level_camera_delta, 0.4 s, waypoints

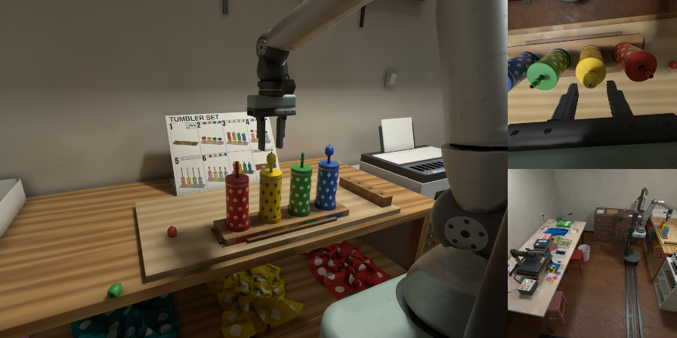R 44 171 687, 0 100 0, -91 0 -42, 40. Base. Camera 419, 0 33 95, 100 -1 0

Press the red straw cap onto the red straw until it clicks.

R354517465500500500500 B500500500
